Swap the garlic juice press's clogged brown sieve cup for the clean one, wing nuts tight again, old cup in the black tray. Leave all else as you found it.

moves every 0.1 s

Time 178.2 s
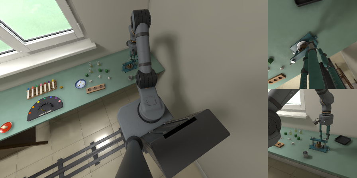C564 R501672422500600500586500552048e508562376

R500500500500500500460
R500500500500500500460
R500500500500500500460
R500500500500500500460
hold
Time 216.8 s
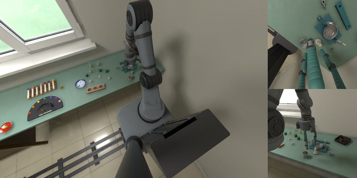C564 R493674385500600504456497590065e504548358

R496523474496500500500
R498519487
R500510495
hold
hold
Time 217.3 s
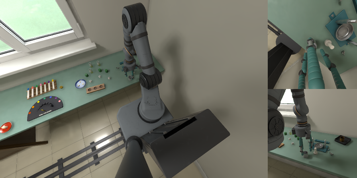C564 R491682378500600500456500590065e500552362

hold
hold
R498504501
R497508501
R498510500
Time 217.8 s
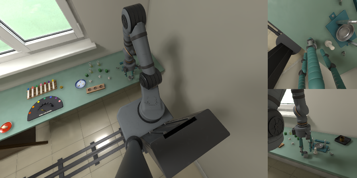C564 R491683378500600500456500590065e499553363

R499510500
R500509500
R500507500500500500483
R500504500
R500503500
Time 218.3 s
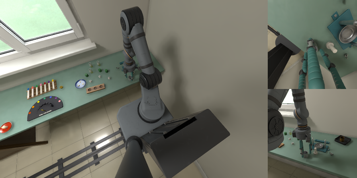C564 R490688378500600500456500590062e497557366

hold
hold
hold
R500500500500500500460
R500500500500500500460
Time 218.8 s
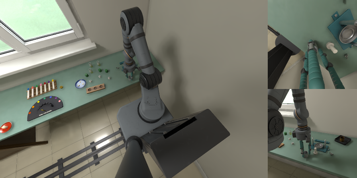C564 R490688378500600500456500590047e497557366

R500500500500500500460
R500500500500500500460
R500500500500500500490
R500500500500500500490
R500500500500500500490
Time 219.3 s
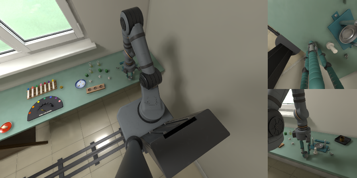C564 R490688378500600500456500590038e497557366

hold
R500498500
R500495500
R500494500
hold
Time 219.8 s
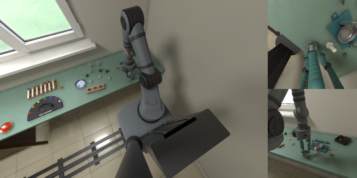C564 R490686378500600500456500590038e498556365

R500499500
hold
hold
R500492501
R500483504
R499474513
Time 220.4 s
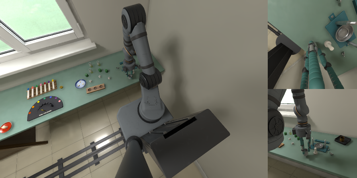C564 R490681379500600500456500590038e499553363

R498471523
R497475534
R497483543
R496493547
R496501548
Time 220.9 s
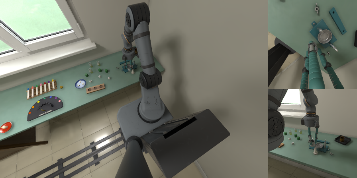C564 R489672397500600499456501590038e504552364

R497509546
R497514542
R498518530
R498519516
R499515506
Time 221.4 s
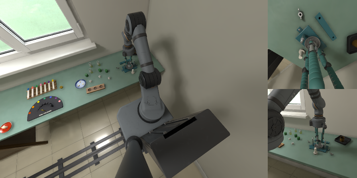C564 R488680416500600499456501590038e502565376

R499510502
R500508500
R500507500
R500506500
R500504500
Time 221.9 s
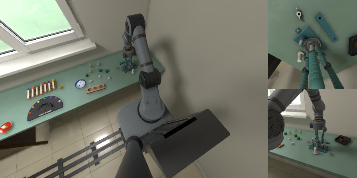C564 R488684416500600500456500590038e501568378

R500502500
hold
hold
R500500500
hold
hold
hold
R500500500500500500515
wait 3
